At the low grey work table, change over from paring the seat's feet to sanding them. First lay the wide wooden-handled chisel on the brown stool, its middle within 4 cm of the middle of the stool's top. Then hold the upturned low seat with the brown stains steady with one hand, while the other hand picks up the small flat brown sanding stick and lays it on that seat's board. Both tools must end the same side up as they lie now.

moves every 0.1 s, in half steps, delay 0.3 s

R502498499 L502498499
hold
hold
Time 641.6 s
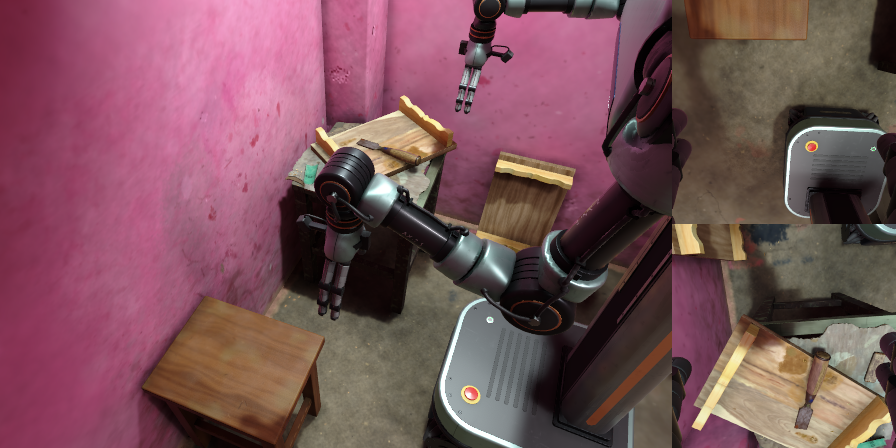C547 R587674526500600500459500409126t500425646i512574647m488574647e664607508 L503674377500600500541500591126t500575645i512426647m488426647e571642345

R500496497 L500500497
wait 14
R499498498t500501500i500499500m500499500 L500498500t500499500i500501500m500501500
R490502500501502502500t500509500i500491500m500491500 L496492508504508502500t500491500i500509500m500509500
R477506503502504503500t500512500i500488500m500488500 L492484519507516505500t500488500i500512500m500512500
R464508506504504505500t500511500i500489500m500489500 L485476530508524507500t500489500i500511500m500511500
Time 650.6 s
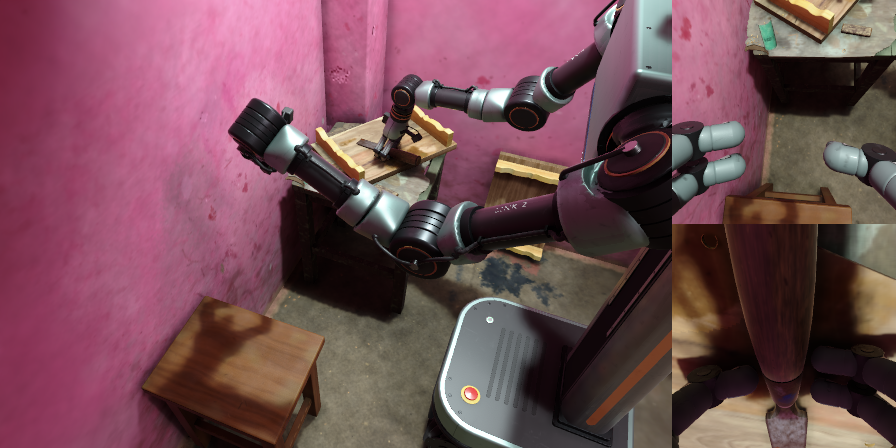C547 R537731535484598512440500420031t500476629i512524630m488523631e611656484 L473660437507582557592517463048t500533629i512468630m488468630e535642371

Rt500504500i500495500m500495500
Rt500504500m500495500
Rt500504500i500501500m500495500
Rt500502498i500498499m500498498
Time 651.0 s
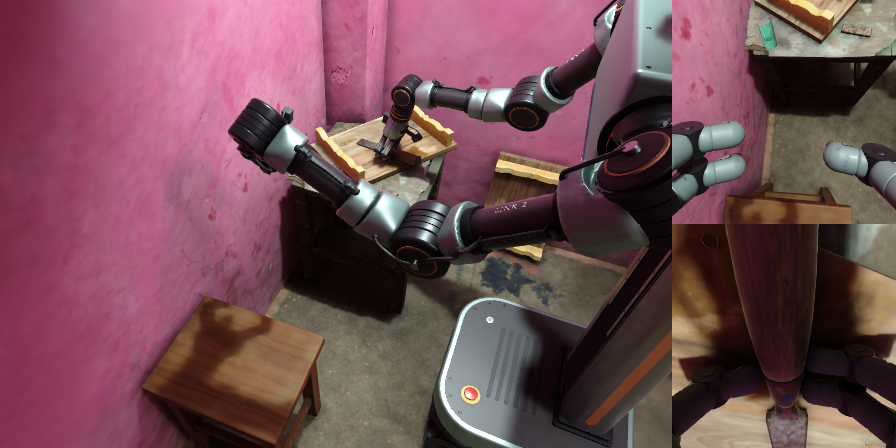C547 R537731535484598512440500420023t500478630i512519630m488518631e611656484 L473660437507582557592517463048t500533629i512468630m488468630e535642371

Rt500509494i500492496m500492495
Rt500515490i500486493m500487492
Rt500517489i500485493m500485492
R500490500t500517490i500485493m500485492
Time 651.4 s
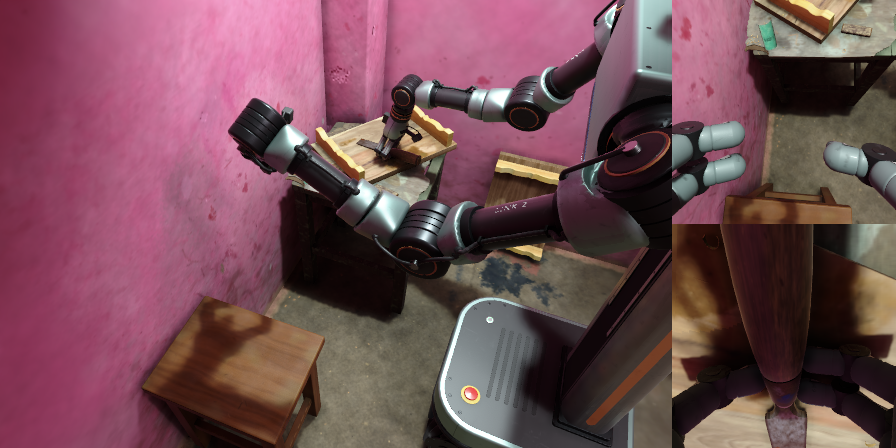C547 R537731535484598512440500420018t500481630i512518630m488515631e611656484 L473660437507582557592517463048t500533629i512468630m488468630e535642371

R502480499t500517490
R502466499
R500454497
R499450498
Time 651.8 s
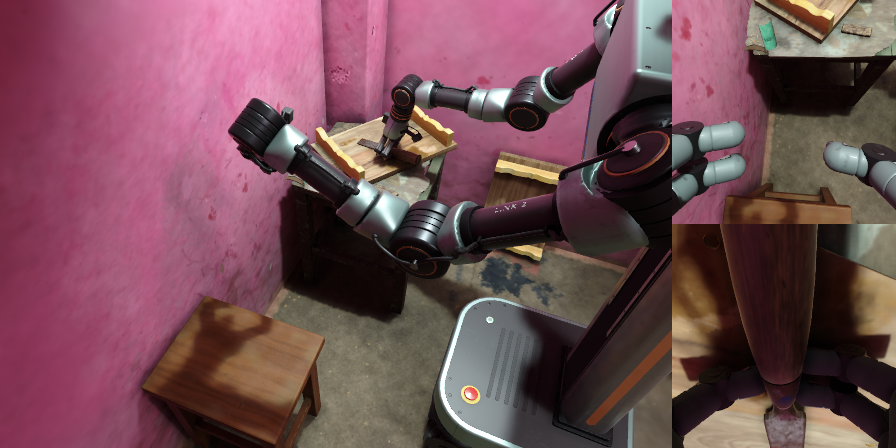C547 R537730535484598512440500420015t500482628i512515629m488513629e611656484 L473660437507582557592517463048t500533629i512468630m488468630e535642371

R499458498
R502470499
R502484499
hold
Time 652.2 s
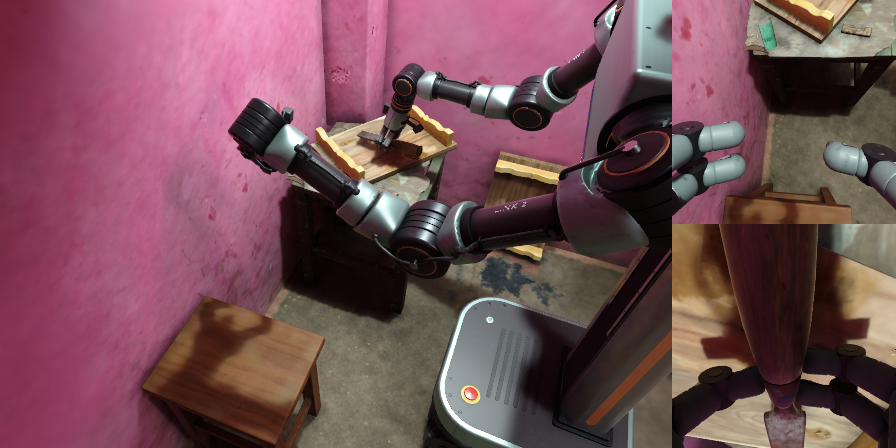C547 R537722535484598512440500420015t500482628i512515629m488513630e613656484 L473660437507582557592517463048t500533629i512468630m488468630e535642371

hold
hold
R489490486495506504500
R475482471491514507500
R463474456486520508500
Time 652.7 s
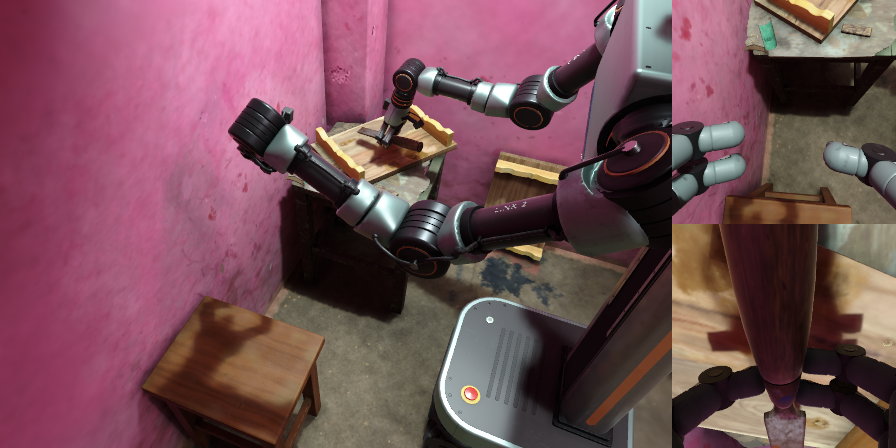C547 R537719535484598512440500420015t500482628i512515629m488513630e614656485 L473660437507582557592517463048t500533629i512468630m488468630e535642371

R455468446481524508500
R449458436475528507500
R448454431474528505500
R449454428472528504500
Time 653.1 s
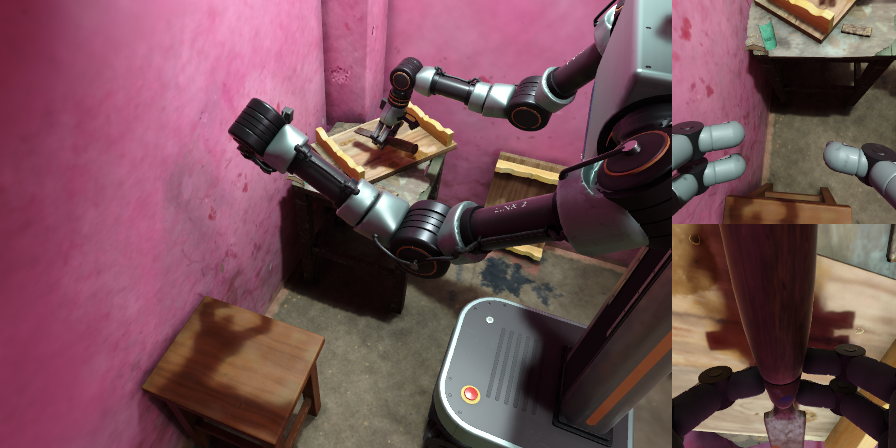C547 R533717530481598508433493426015t500482628i512515629m488513630e612656484 L473660437507582557592517463048t500533629i512468630m488468630e535642371

R449454428471528502500
R450458430471526502500
R446460428471526502500
R447464430472526499500
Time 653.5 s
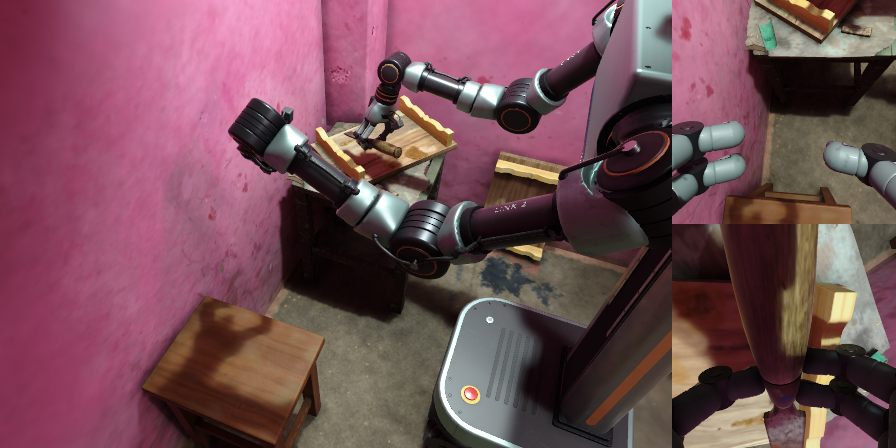C547 R521708515477597493420477444015t500482628i512515629m488513630e604655480 L473660437507582557592517463048t500533629i512468630m488468630e535642371

R446464428472526499500
R445466426472526499500
R446470428470526498500
R443472428470526498500
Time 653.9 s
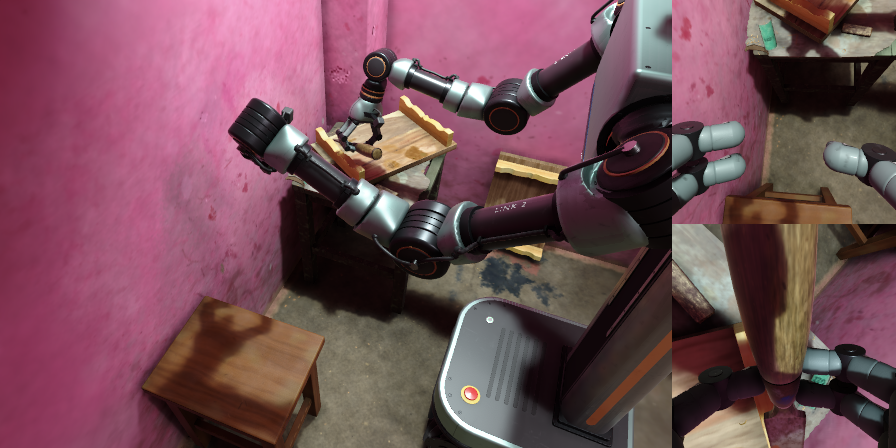C547 R510700500474594478412467467015t500482628i512515629m488513630e596652476 L473660437507582557592517463048t500533629i512468630m488468630e535642371

R444476429470526498500
R442478426470526498500
R443480428471524495500
R442482426471522495500
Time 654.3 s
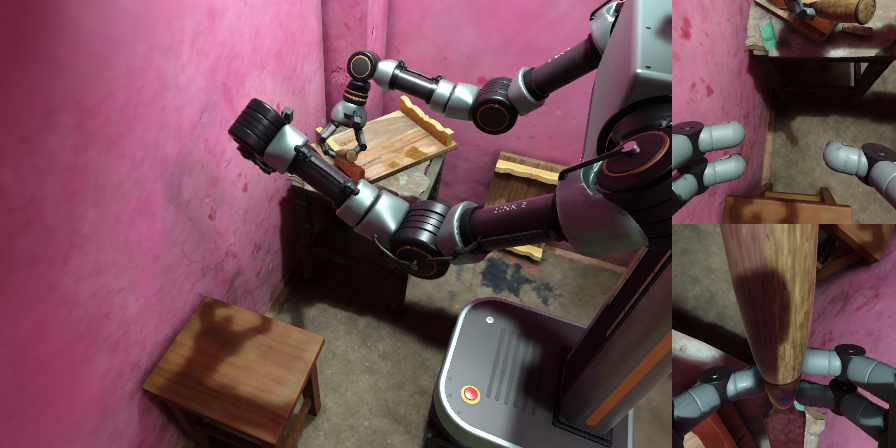C547 R497694485470588464407464492015t500482628i512515629m488513630e587649471 L473660437507582557592517463048t500533629i512468630m488468630e535642371

R444486429471522495500
R449486428471522492500
R461486434475518491500
R472486445481512492500
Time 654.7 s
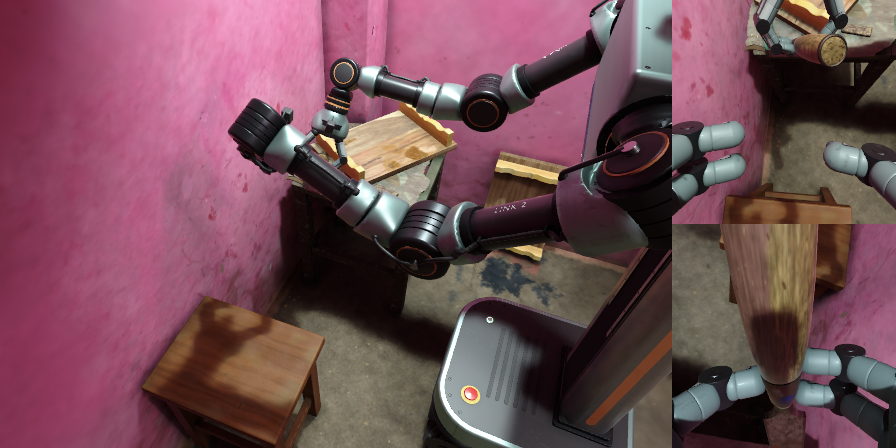C547 R484691469465580451406469516015t500482628i512515629m488513630e579643467 L473660437507582557592517464048t500533629i512468630m488468630e535643371

R484488460487508493500
R494490479493504498500
R499496493
hold
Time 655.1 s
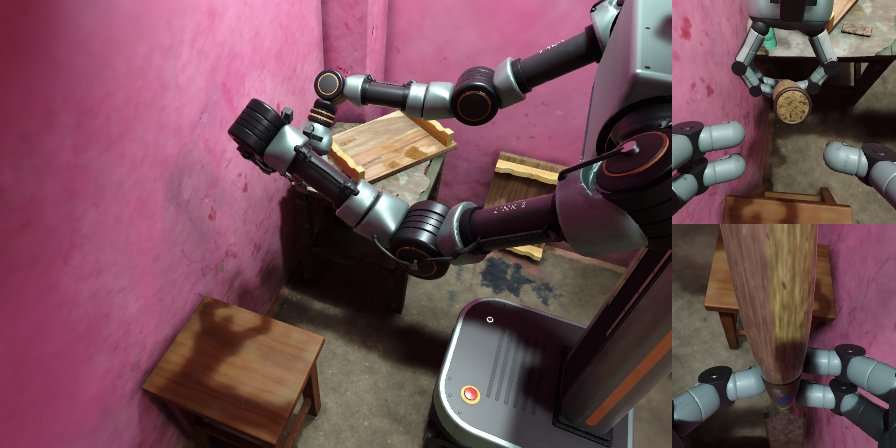C547 R475688455463572442408480534015t500482628i512515629m488513630e572637464 L473660437507582557592517464048t500533629i512468630m488468630e535643371

hold
hold
hold
R506496501
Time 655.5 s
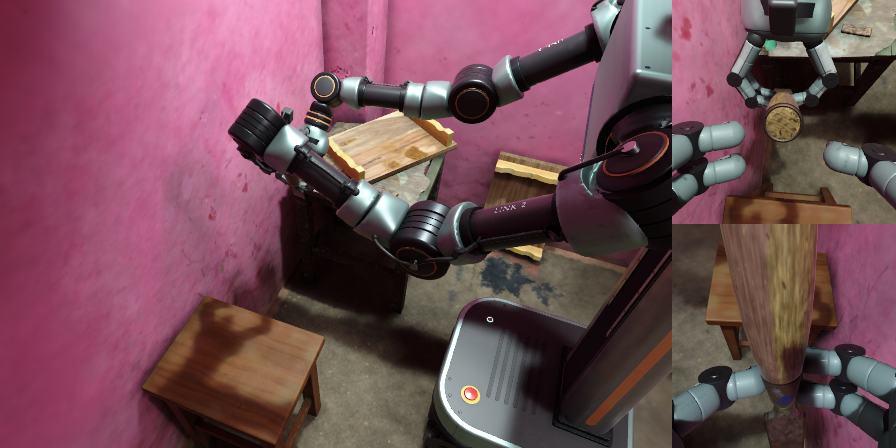C547 R473688452462571440408482536015t500482628i512515629m488513630e571635463 L473660437507582557592517463048t500533629i512468630m488468630e535643371

hold
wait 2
L505512509498500501500
L506526521
R503496500 L508538529498500501500
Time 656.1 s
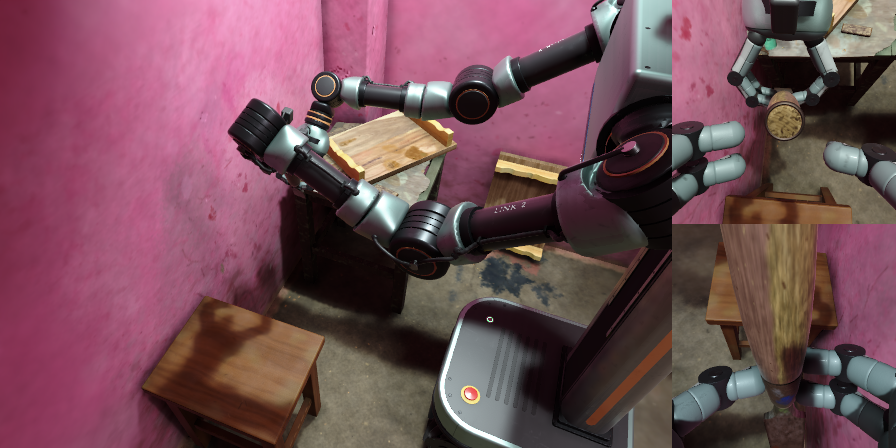C547 R474688452462571440408482536015t500482628i512515629m488513630e571636463 L473660437507582557592517463048t500533629i512468630m488468630e535643371

L508538529
L507540528
L505536526
L503532523
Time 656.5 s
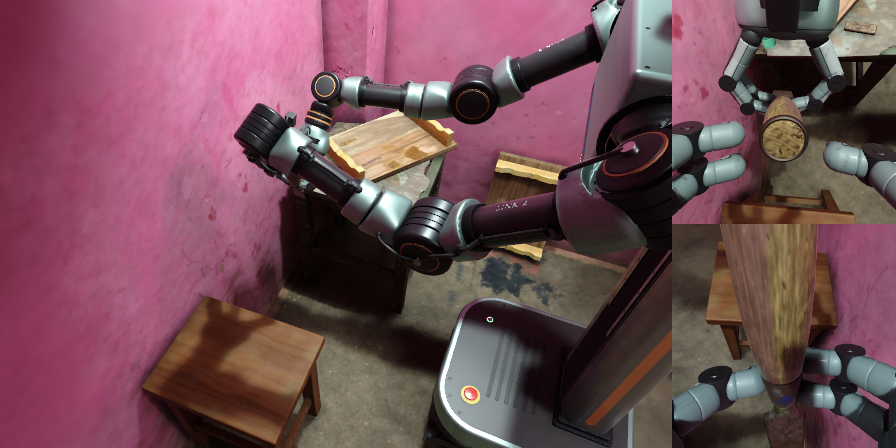C547 R474688452462571440408482536015t500482628i512515629m488513630e571636463 L474666441507583556591517463048t500533629i512468630m488468630e537643373

L504524518
L503512510
hold
L502498499
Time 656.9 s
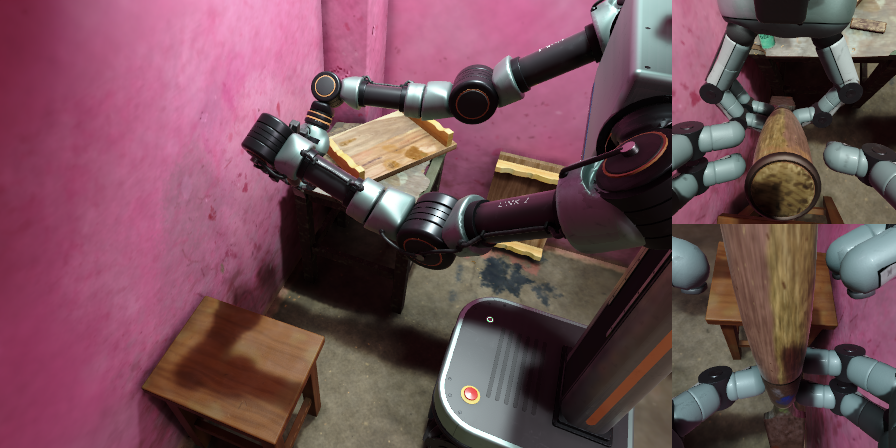C547 R474688452462571440408482536015t500482628i512515629m488513630e571636463 L475674447507583556591517463048t500533629i512468630m488468630e539643375

hold
Lt500496500i500504500m500504500
Li500505500m500505500
Lt500496500
Lt500494500i500505500m500505500
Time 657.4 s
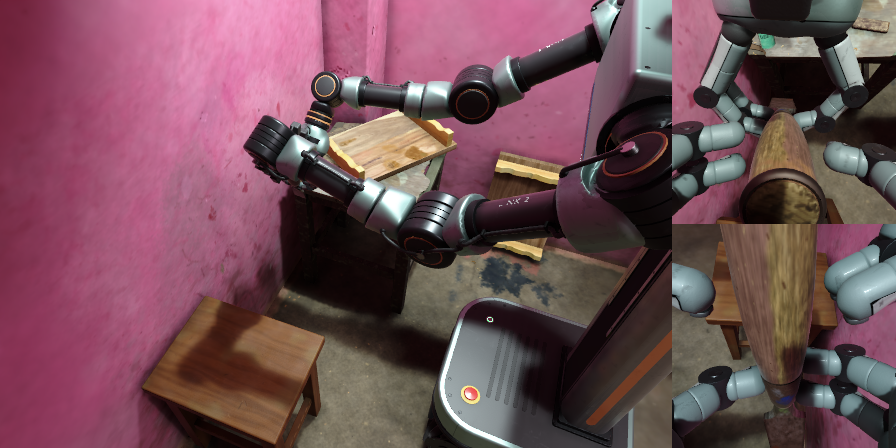C547 R474688452462571440408482536015t500482628i512515629m488513630e571636463 L475676448507583556591517463047t500533629i512468630m488468630e539643376

Li500505500m500505500
Li500505500m500505500
Lt500497500i500505500m500505500
Li500505500m500505500
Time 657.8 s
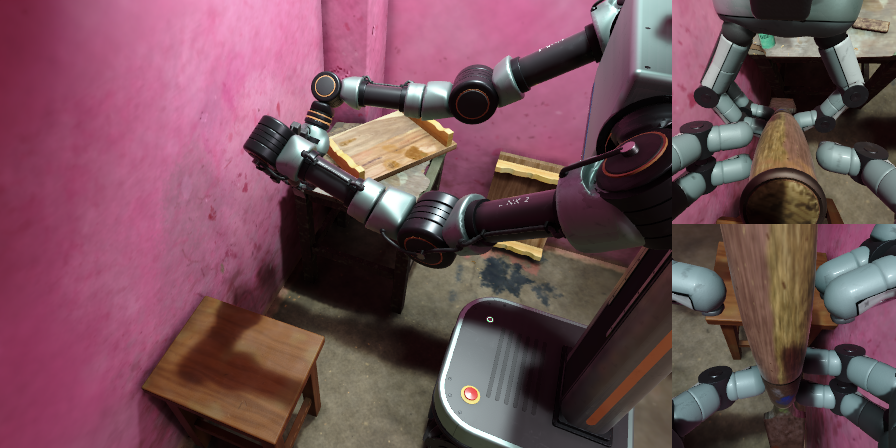C547 R474688452462571440408482536015t500482628i512515629m488513630e571636463 L475676448507583556591517463036t500527630i512474630m488474630e539643376

Rt500517490i500485492m500485492 Lt500497500i500505500m500505500
Lt500497500i500500501m500505500
Lt500499500i500499500m500505500
Lt500500499i500501499m500500501
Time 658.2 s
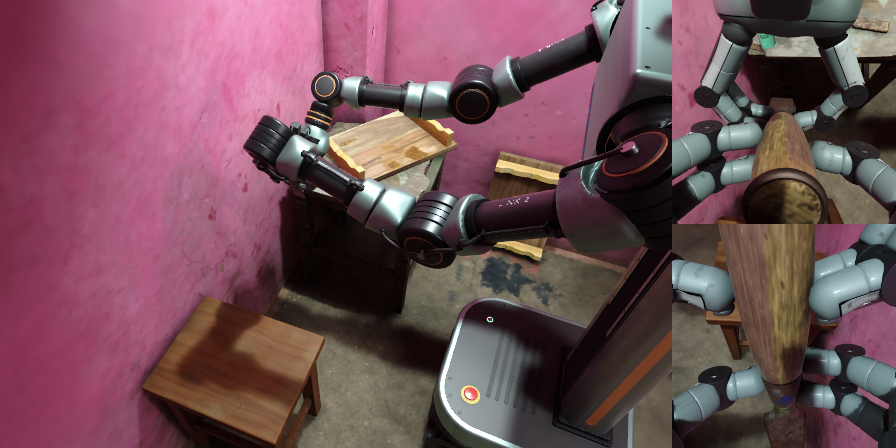C547 R474688452462571440408482536015t500482629i512515629m488513630e571636463 L475676448507583556591517463027t500524630i512479630m488480630e539643376

Lt500493496i500507497m500505497
Lt500487493i500512495m500510495
Lt500486493i500512495m500511494
Li500512495m500512494
Lt500487494m500513494
Lt500486493m500513493
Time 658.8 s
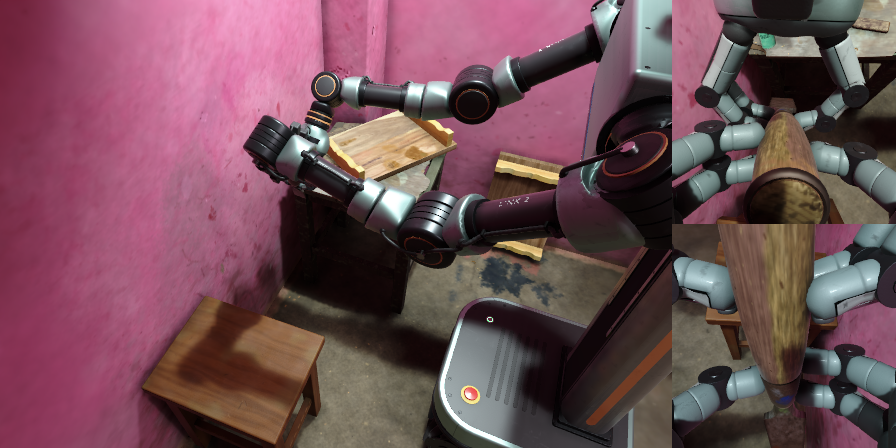C547 R474688452462571440408482536015t500482629i512515629m488513630e571636463 L475676448507583556591517463023t500522629i512481630m488482631e539643376

Li500513494m500514493
Rt500513493i500488494m500489494 Li500514494
Rt500505498i500496498m500496498
Rt500499500i500501500m500501500 Lm500514492
Rt500498500i500502500m500502500 Lt500485492
Rt500497499i500503500m500503500
Rt500497500i500504500m500504500
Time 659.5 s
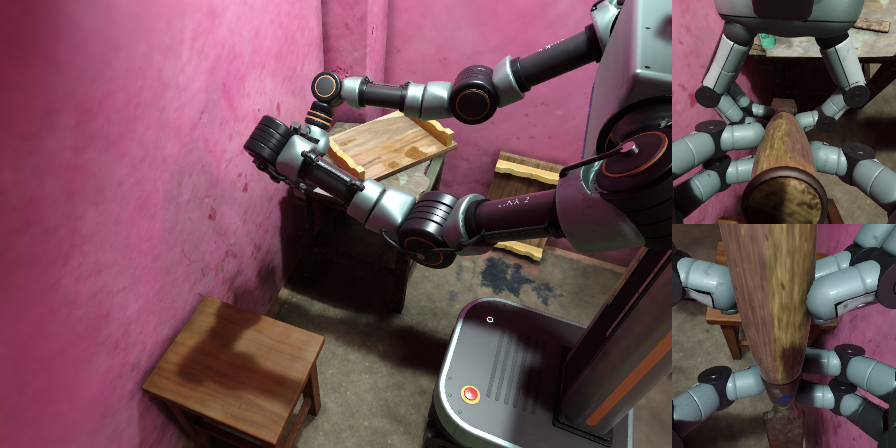C547 R474688452462571440408482536016t500481629i512515629m488513630e571636463 L475676448506583556591518464023t500521629i512481631m488482631e539643376

Rt500490499i500510500m500513500
Rt500490500
Ri500507500
Rt500499501i500504501
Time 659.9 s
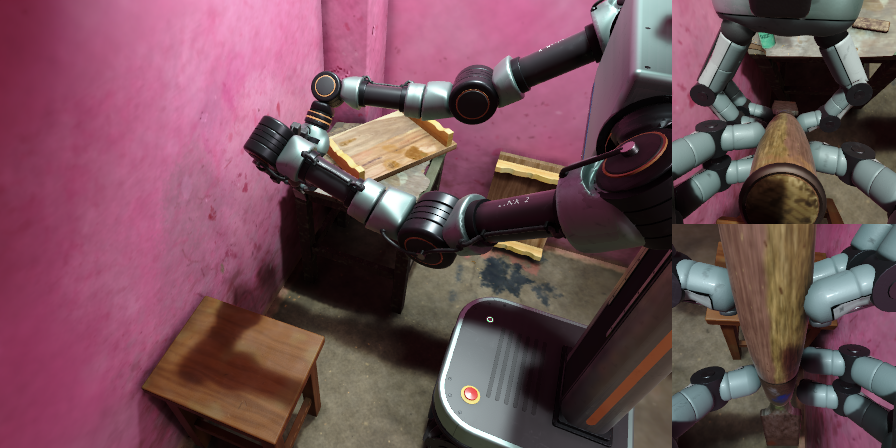C547 R474688452462571440408482536023t500477629i512518630m488516630e571636463 L475676448507583556591517463022t500521629i512481631m488482631e539643376

Rm500502501
Rt500503500
hold
hold
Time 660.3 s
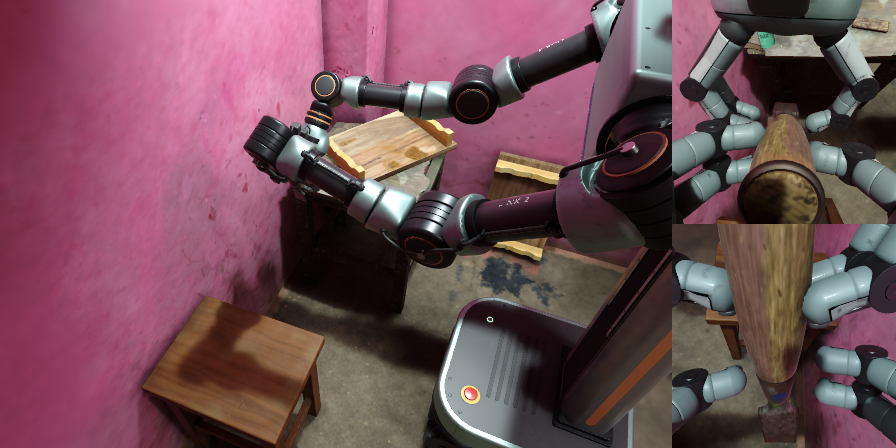C547 R474687452462571440408482536042t500468629i512527630m488527630e571636463 L475676448507583556591517463022t500521629i512481631m488482631e539643376

R504496499 Lt500486493m500515491
R509486508
R514476517
R520468525
R521464527
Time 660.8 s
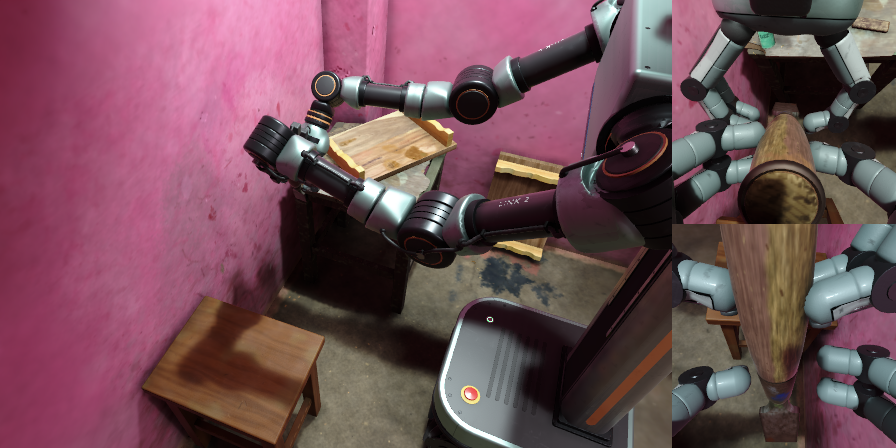C547 R474687452463571440408482536040t500471629i512528631m488528631e572636463 L475676448507583556591517463022t500521629i512481631m488482631e539643376

R519466524
R514476517
R509486508
hold
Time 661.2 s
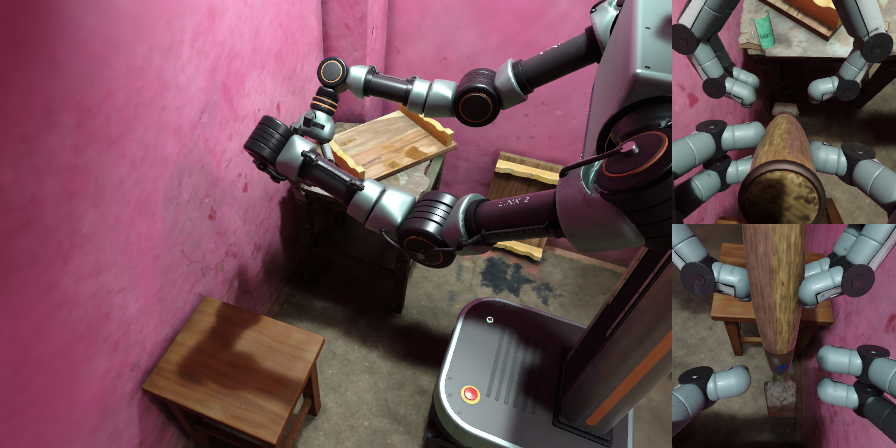C547 R477681458462571440409481536040t500471629i512528631m488528631e574639465 L475676448507583556591517463022t500521629i512481631m488482631e539643376

hold
hold
hold
hold
R500498497
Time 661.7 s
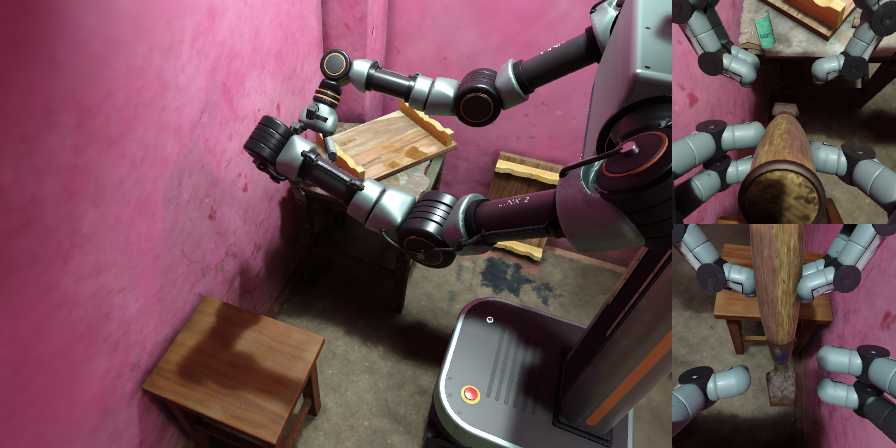C547 R479679460462571440408482536040t500471629i512528631m488528631e575640466 L475676448507583556591517463022t500521629i512481631m488482631e539643376

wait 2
R502496499
hold
R503496500500502500500m500499500 L502496496501498502500
R511492504499508498500 L494500482504494499500
R521488511500516497500 L483506462509488498500
R531482517500526497500 L474512441513482497500t500486494i500514492
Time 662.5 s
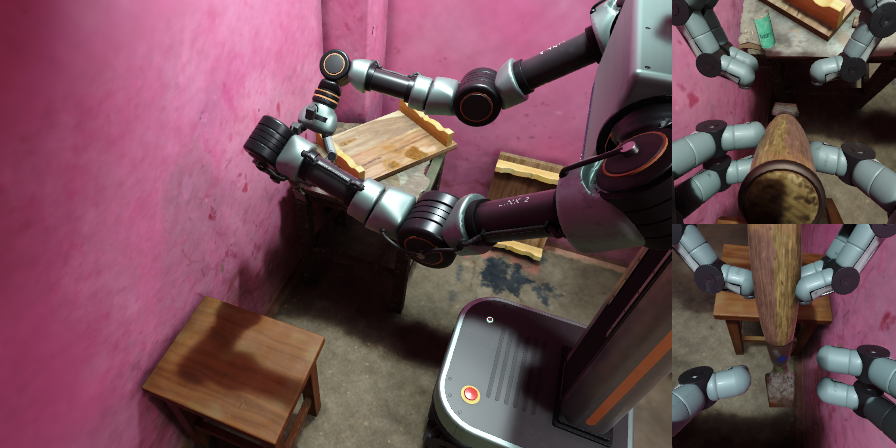C547 R478679459462571440408482536040t500471629i512528631m488528631e575639466 L475676448507583556591517463022t500521629i512481631m488482631e539643376

R537478522500532497500 L468518426515476496500
R544474527500536497500 L463520417518472496500
R545474528500536497500 L460520414519470495500
R547474527501536494500 L459522412521470494500
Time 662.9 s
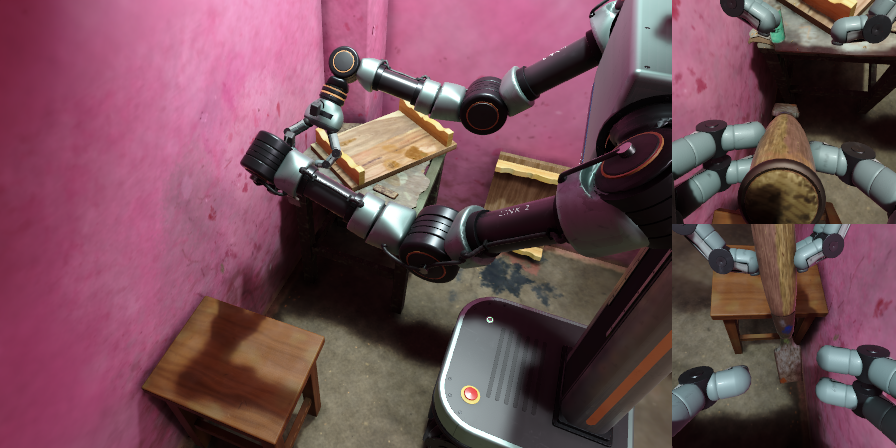C547 R482677462457571445413483546040t500471629i512528631m488527631e580645464 L471677441503580561594518472022t500521629i512481631m488482631e539647369

R544474527501538494500 L459520412520472497500
R544474527500538497500 L459522412520472497500
R544474527500538497500 L458522411519470495500
R544474527499536496500 L460520414519470495500
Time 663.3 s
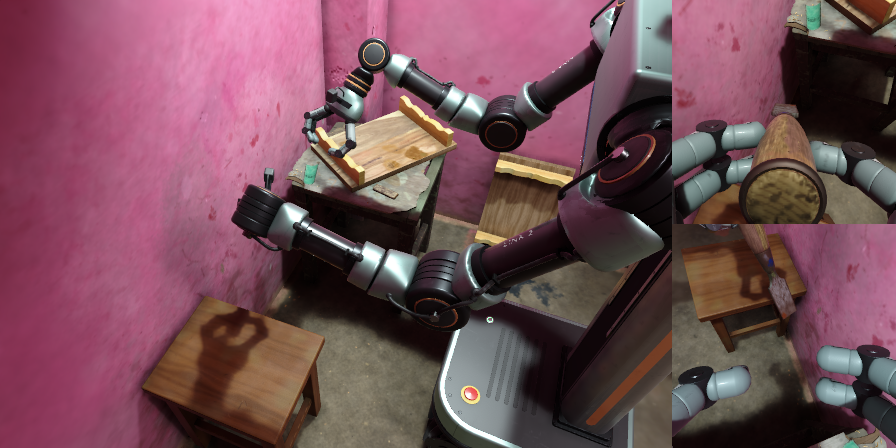C547 R491671468446573458428485568040t500471629i512528631m488527631e591655462 L462682423492571570599516495022t500521629i512481631m488482631e540653352

R544474527501536494500 L460520414519470495500t500488495i500513493m500514491
R544474527502538496500 L459522412519470495500
R544472527500538497500 L460522414520470497500
R542474528499538496500 L464520422518472496500
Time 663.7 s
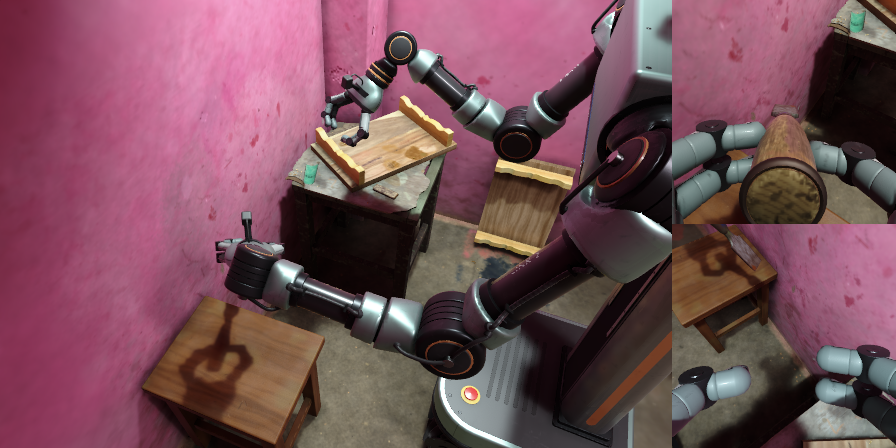C547 R500666474439575475449487585040t500471629i512528631m488527631e600660460 L453687405478561576598512518022t500521629i512481631m488482631e541655335

R543474529501538494500 L468516433516476498500
R543474529502538496500 L476512450512482499500
R542474528502536496500 L486506466509488498500
R542474528499538496500 L494500482504492499500
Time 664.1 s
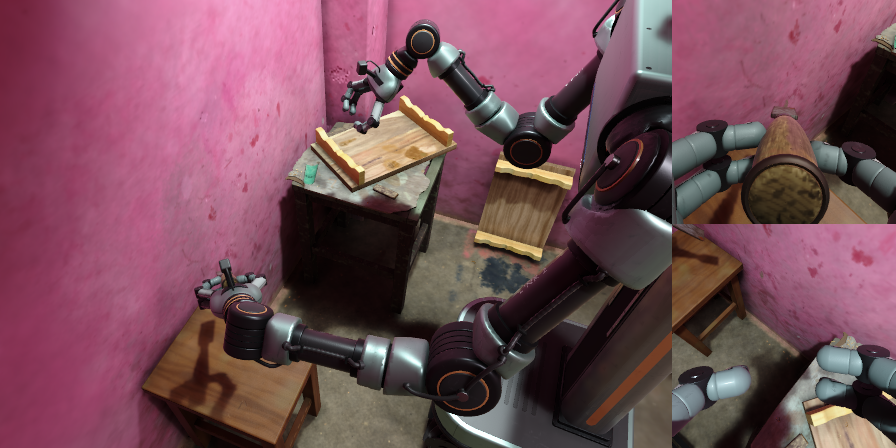C547 R509661481436577493474488596040t500471629i512528631m488527631e605662458 L444692387464552578592504540022t500522629i512481631m488482630e542654323

R543472529499538496500
R542474528502538496500
R542474528502538496500
R540476525501534494500
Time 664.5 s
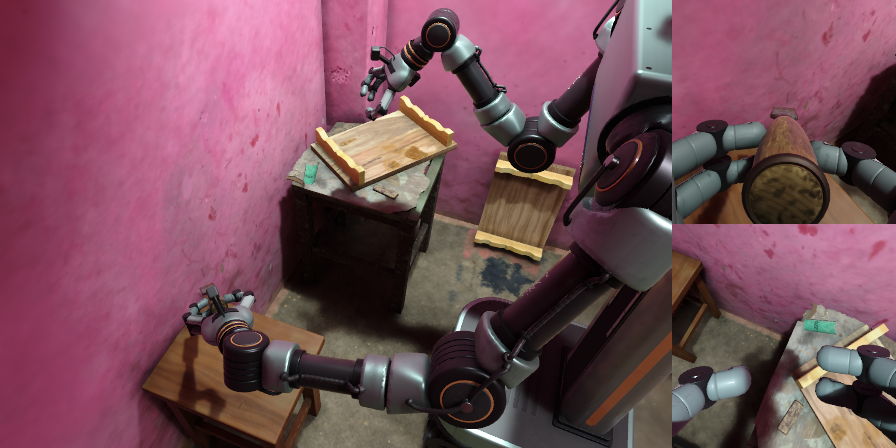C547 R518656487439579511502488599040t500471629i512528631m488527631e606663455 L439694378457547577587500549022t500522629i512481631m488482630e542653319

R534478524500530497500
R526484517500524497500
R520488512500518497500
hold
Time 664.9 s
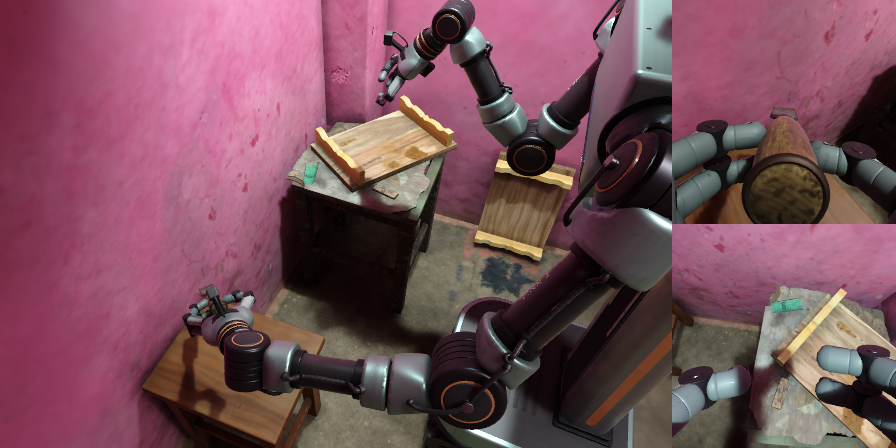C547 R526651493447580527528487595040t500471629i512528631m488527631e604663452 L439694378456547576587500550022t500522629i512481631m488482630e542653319

R504496502
hold
hold
hold
